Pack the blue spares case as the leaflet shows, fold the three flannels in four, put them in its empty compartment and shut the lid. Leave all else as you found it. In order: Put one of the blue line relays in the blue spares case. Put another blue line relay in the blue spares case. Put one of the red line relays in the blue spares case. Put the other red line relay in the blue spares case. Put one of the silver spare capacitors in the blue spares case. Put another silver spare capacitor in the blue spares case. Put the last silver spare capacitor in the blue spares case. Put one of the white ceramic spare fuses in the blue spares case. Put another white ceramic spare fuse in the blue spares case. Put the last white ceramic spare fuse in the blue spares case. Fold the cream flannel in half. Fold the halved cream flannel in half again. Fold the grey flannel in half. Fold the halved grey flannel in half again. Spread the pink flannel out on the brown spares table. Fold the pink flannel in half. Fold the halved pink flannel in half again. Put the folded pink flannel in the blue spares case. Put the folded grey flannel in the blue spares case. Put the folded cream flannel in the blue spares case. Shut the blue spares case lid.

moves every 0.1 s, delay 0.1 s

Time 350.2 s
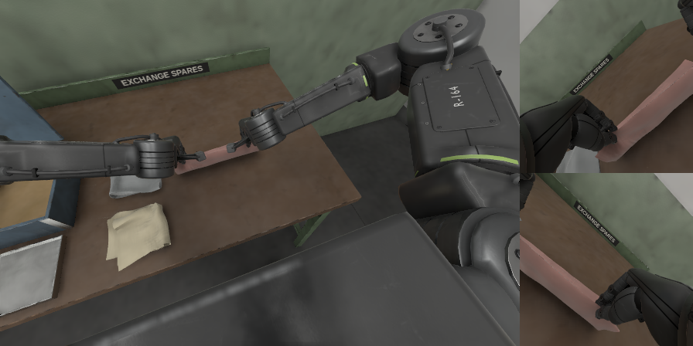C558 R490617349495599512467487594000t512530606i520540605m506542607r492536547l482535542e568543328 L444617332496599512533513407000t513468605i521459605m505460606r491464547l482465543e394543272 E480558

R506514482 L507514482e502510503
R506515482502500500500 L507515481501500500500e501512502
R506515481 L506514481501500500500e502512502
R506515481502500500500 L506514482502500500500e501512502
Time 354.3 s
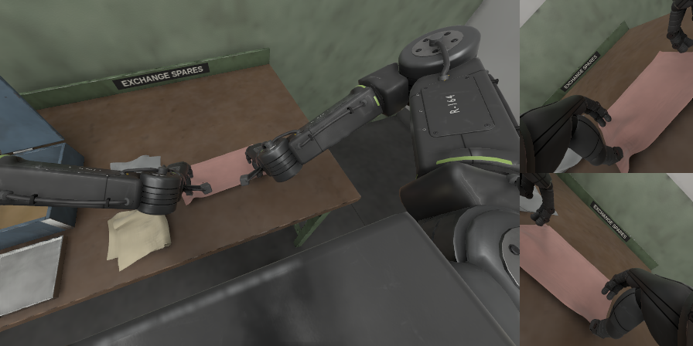C558 R496621331497600504457495590040t513513604i520566605m505566605r492534555l482533550e574543326 L449621318498600505522505403041t513488604i520434605m505434605r492466555l482467550e392540270 E480558

R496489501499477499500e519494492 L497490512498523500500
R496492501499476499500e516495493 L498493512499523500500e492494488
R496493501500476500500e515497493 L498494513499523500500e492499489
R495494500500477500500e513499494 L498494514499523500500e493499491
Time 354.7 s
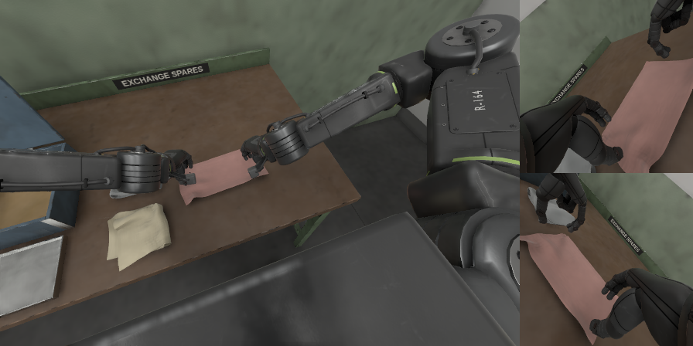C558 R495618331498600502437497578040t513513604i520566605m505566605r492534555l482533550e578542324 L448618322499600502500502400041t513488604i520434605m505434605r492466555l482467550e390537267 E480558

R495494500500477500500e509497495 L497494515500524500500e496497494
R495494500499477499500e506496497 L497494515500524500500e498496496
R495494501499477499500e504496497 L497494515500523500500e500495499
R495494501499476499500e502497498 L497494515499523500500e503494502
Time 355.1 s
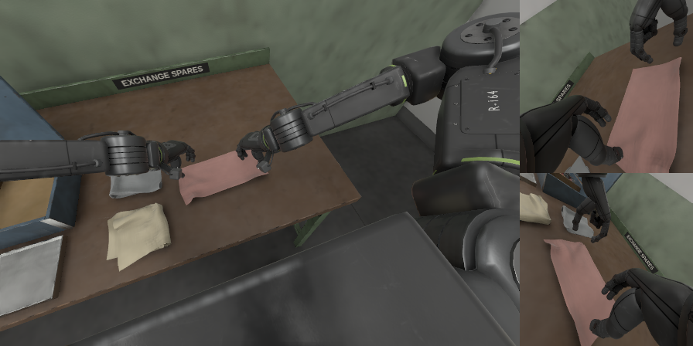C558 R494616331499600501419498559040t513513604i520566605m505566605r492534555l482533550e582541322 L448616327500600501474501404041t513488604i520434605m505434605r492466555l482467550e388536264 E480558

R494494501500476500500e500496499 L497494516499523500500e505494505
R495494501500477500500e498496500 L497494516500523500500e506494506
R495494501500479500500e498498501 L498494515500521500500e504502506
R495495500500482500500e498501501 L498495512500518500500e500511504
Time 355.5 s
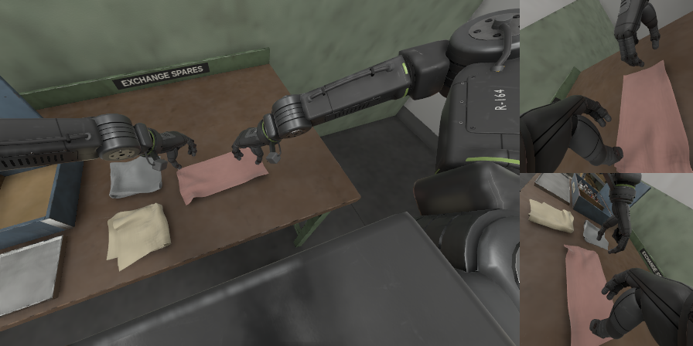C558 R492614332500600500406499535040t513513604i520566605m505566605r492534555l482533550e582540322 L447614332500600500450500414041t513488604i520434605m505434605r492466555l482467550e390534265 E480558

R496496500500486500500e497503502 L499496509500514500500
R497497499500490500500e500504501 L499497506500511500500
R498497499500494500500
R500499499 L500499500500504500500
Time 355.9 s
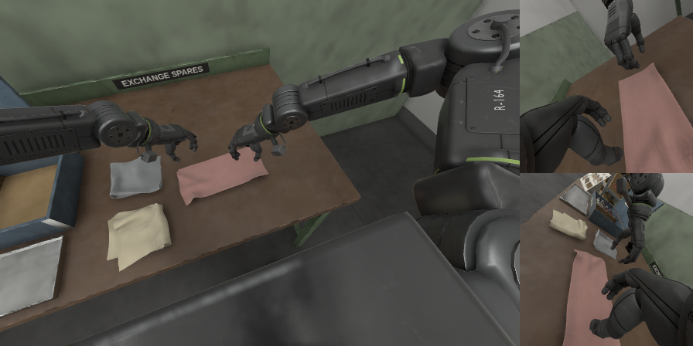C558 R490613332500600500402500518040t513513604i520566605m505566605r492534555l482533550e582540322 L446613336500600500435500424041t513488604i520434605m505434605r492466555l482467550e390537266 E480558

hold
hold
hold
hold
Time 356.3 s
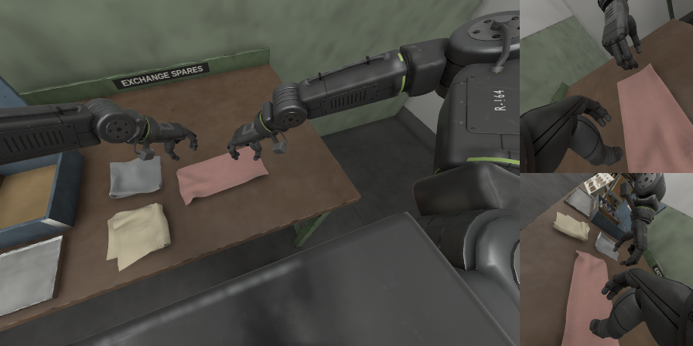C558 R490612332500600500401500515040t513513604i520566605m505566605r492534555l482533550e582540322 L446613336500600500432500426041t513488604i520434605m505434605r492466555l482467550e389538266 E480558

hold
hold
R500500498
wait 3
R497502497500496500500 L504501500500502500500
R494504496500493500500 L508504501500505500500
R490507494500488500500 L514507503500509500500
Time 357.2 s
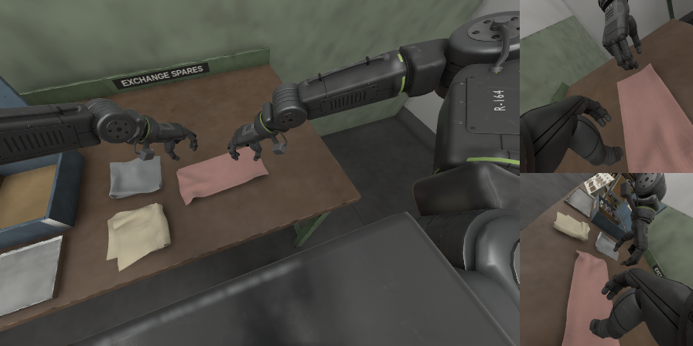C558 R490613332500600500401500515040t513513604i520566605m505566605r492534555l482533550e582541322 L446613337500600500432500427041t513488604i520434605m505434605r492466555l482467550e389538266 E480558

R486509492500485500500 L519510504500513500500
R483511490500481500500 L523512506501516500500
R481512488500479500500 L526514506500518499500
R481513488500478500500 L526515506501518499500
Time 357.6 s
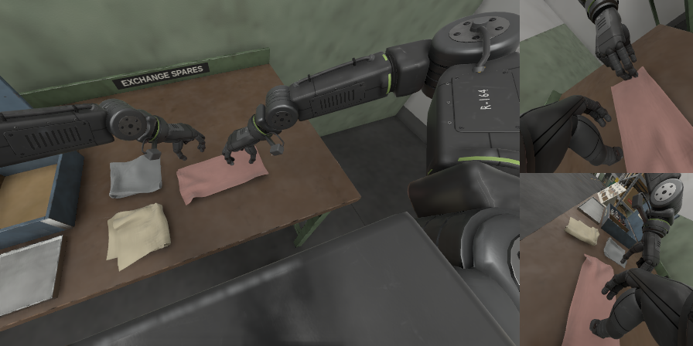C558 R486615330500600500400500499040t513513604i520566605m505566605r492534555l482533550e577542325 L452616338499600500423499436041t513488604i520434605m505434605r492466555l482467550e392543270 E480558

R481514489500478501500 L524516506500518499500
R481518489500480501500e475520510 L522521505500515500500e519524518
R481523489500483501500 L520525505500512500500
R483527491501487500500 L517528504501508500500
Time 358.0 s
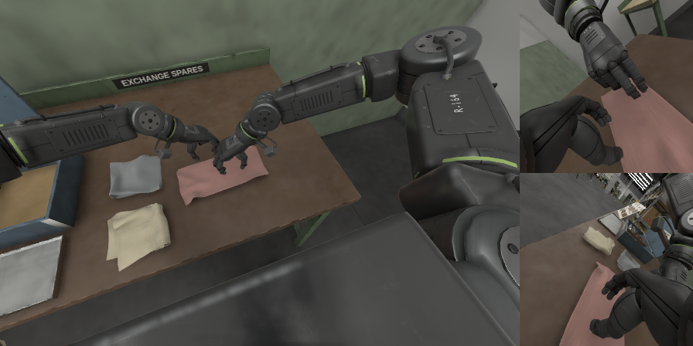C558 R480620327500600499403500475040t513513604i520566605m505566605r492534555l482533550e570548328 L460621340500600499412500453041t513488604i520434605m505434605r492466555l482467550e397552275 E480558

R486529493501492500500 L512527503501506500500
R490526495501495500500 L508523502501504500500
R493520496 L505517501500503500500
R496512497 L504510500
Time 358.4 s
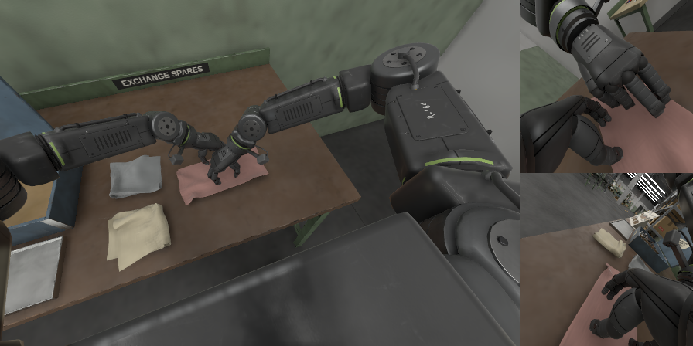C558 R475630324500600500407500463040t513513604i520566605m505566605r492534555l482533550e562554329 L464630342500600500408500460041t513488604i520434605m505434605r492466555l482467550e402559279 E480558

hold
hold
hold
hold
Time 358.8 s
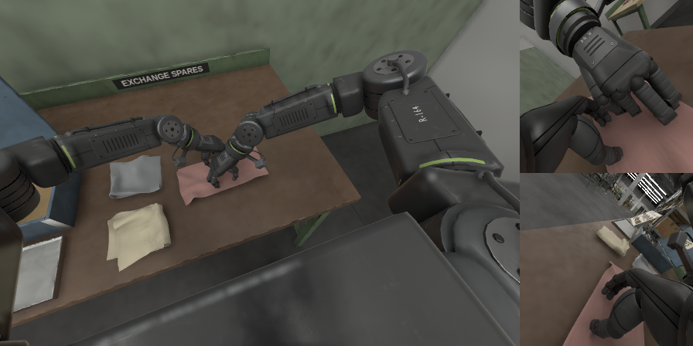C558 R474633324500600500407500462040t513513604i520566605m505566605r492534555l482533550e561556330 L465633342500600500408500461041t513488604i520434605m505434605r492466555l482467550e403561279 E480558

R501500499
R501501499 L500501499
R501502499 L500502499
R500503499 L500503499
R500503499 L500503499
R500503499 L500503499
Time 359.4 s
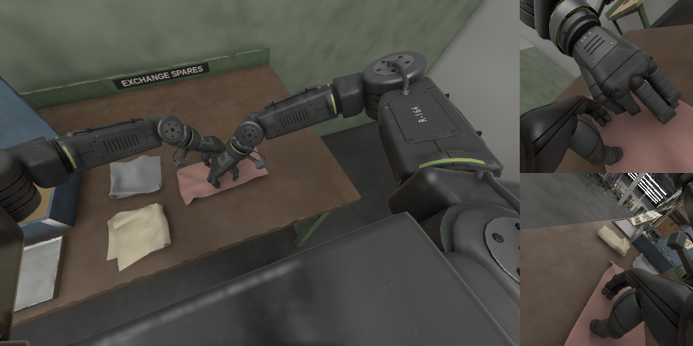C558 R474634324500600500407500462040t513513604i520566605m505566605r492534555l482533550e561557329 L465634342500600500408500461041t513488604i520434605m505434605r492466555l482467550e404562279 E480558

R500503499 L500503498
R500503499 Lm500500501
hold
R500502499
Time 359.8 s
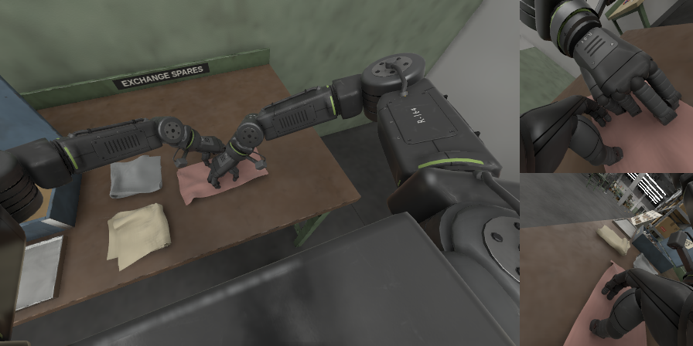C558 R474634324500600500407500462040t513513604i520566605m505565605r492534555l482533550e560558330 L465634343500600500408500461041t512488604i520434605m505434605r492466555l482467550e403562280 E480558

Ri500500501 Lt501499500m500499501
hold
hold
Rm500501500 L500502499
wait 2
R500502499500499500500t500505501i500494500m500496501 Lt500495500i500505500m500504500
Rt500505500m500496500 Lm500505500
Rt500505500m500495500 Lt500495500
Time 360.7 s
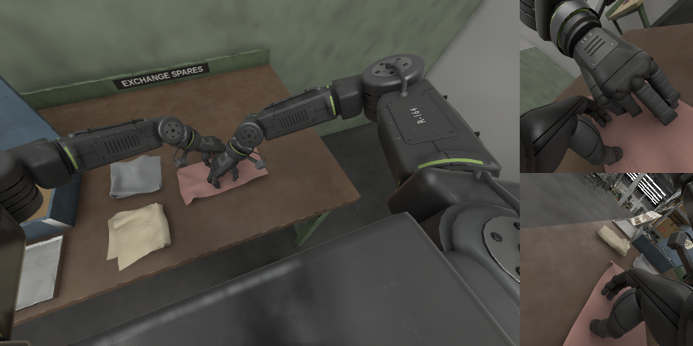C558 R474634324499600500408499462036t513514605i520562606m505563605r492534555l482533550e561558330 L465634343500600500408500461036t512486605i520438605m505437605r492466555l482467550e403562280 E480558

Rt500505500i500494500m500495500 Lt500495500i500504500m500504500
Rt500505500i500494500m500495500 Li500504500m500504500
R501501500t500505500i500494500m500495500 Lt500495500i500504500m500504500
R501502500t500506500i500493500m500495500 Lt500495500i500504501m500504501
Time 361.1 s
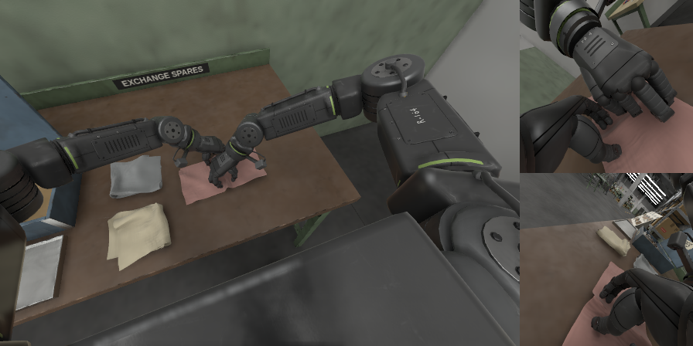C558 R474634324499600500408499462027t512517605i520557606m505558605r492534555l482533550e561558330 L465634343500600500408500461030t512484605i520441605m505440605r492466555l482467550e404562280 E480558

Ri500493500m500495500 Lt500494499i500504500m500504500
Rt500506500i500493500m500495500 Lt500494500i500505500m500505500
Rt500506500i500493500m500495500 Lt500494500i500507500m500505500
R500502499t500506500i500493500m500495500 Li500506500m500505500
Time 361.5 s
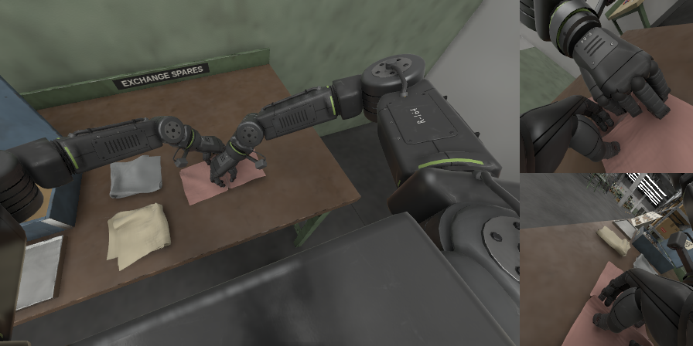C558 R474634324499600500408499462016t512523605i520550606m505552605r492534555l482533550e561558330 L465634343500600500408500461022t512480605i520445606m505444605r492466555l482467550e404562280 E480558

Rt500506500i500492499m500495500 Lt500494500i500507500m500505500
Rt500507499i500492498m500495500 Lt500493499i500508499m500505500
Rt500508499i500493498m500495500 Lt500492499i500508499m500505500
Rt500504499i499494498m500495500 Lt500492499i499508499m500505500
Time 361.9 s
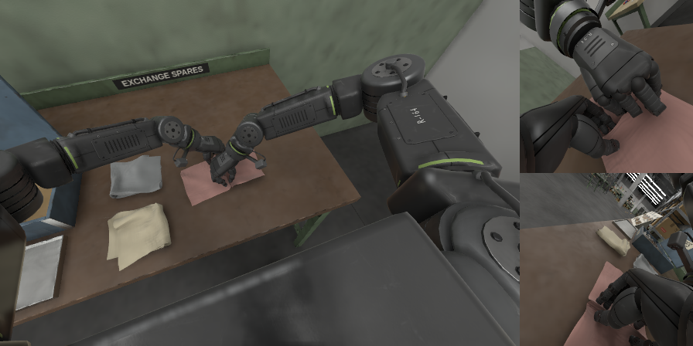C558 R474634324499600500408499462006t512526605i521543606m505546606r492534555l482533550e561558330 L465634343500600500408500461012t512476605i521452606m505450605r492466555l482467550e404562280 E480558

Ri499498499m500494500 L499502499i499507499m500505500
Rm500494499 Lt500495500i499507498m500505500
R501501499t501511497i498496498m500496498 Lt500495500i499506498m500505500
R501502499t503524491i496489495m499491494r500500498l500501499 Lt500494500m500505500
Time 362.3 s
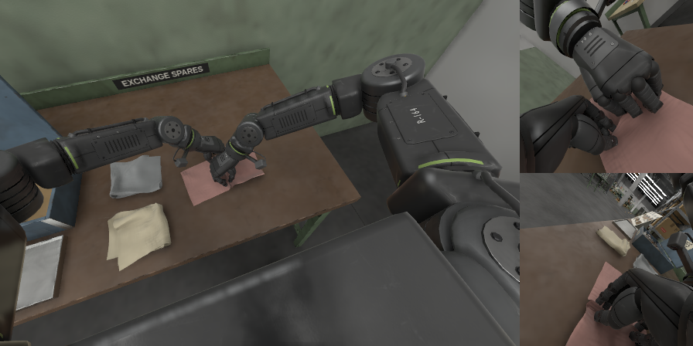C558 R473634324499600500408499462004t512526605i521542605m506542606r492534555l482533550e561558330 L465634343500600500408500461002t513471605i521458606m506455606r492466555l482467550e404562280 E480558

Rt505536483i494483492m498486490l501500498 L499503498t500495500
Rt505538480i493481491m497484489r500500497 L499503498t501483494i497508497m499508496r500500499l500500499
Rl501500498 Lt503469485i494515493m498514491r500500497l500500498
Rt507537479i493481490m497483489r500500498l500500498 Lt505460477i492520490m497519488l501500498
